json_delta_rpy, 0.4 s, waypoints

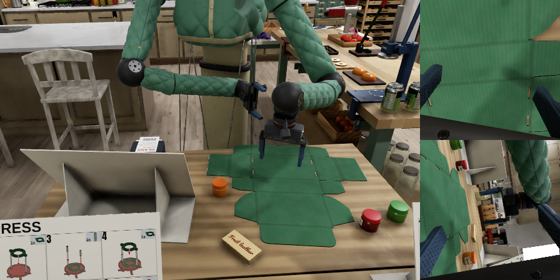R 301 328 939, 73 68 1, -5 3 100, 110. L 622 480 902, 0 0 -100, 0 -100 0, 110. Base. Camera 1483 616 1449, -80 -35 -49, -40 92 -2

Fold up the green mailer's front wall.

{"right": {"position": {"x": -7.7, "y": -7.4, "z": -2.3}, "rotation": {"roll": 1.6, "pitch": 2.6, "yaw": -2.6}}, "left": {"position": {"x": 0.2, "y": 0.1, "z": 0.0}}, "base": {"forward": 0.0, "left": -0.2, "turn_left": 0.0}}
